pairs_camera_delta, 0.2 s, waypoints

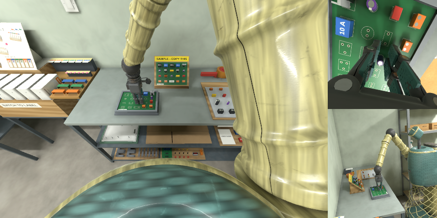R -153 -57 712, 1 65 76, 0 76 -65, 19. Base. Camera 554, 0 -65 -76

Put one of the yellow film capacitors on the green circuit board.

position x=+0 y=-2 z=-3 | base forward=+0 left=+0 turn_left=+0.0
